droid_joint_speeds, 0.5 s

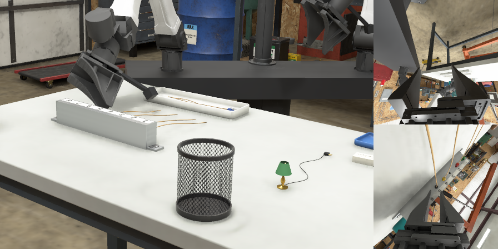R joints -26 37 105 -30 78 53, 614 -491 41, 90 -21 -37, 43 45 79, 23. L joints 37 -8 118 43 61 -32, 270 68 109, 4 -62 -78, 97 21 -13, 75. Camera 1857 -494 389, -95 13 -30, 13 99 3

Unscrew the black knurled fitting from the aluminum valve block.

[0.04, 0.12, -0.08, -0.06, 0.07, 0.04, 0.70, 0.00, 0.00, 0.00, 0.00, 0.00, 0.00, 0.00]
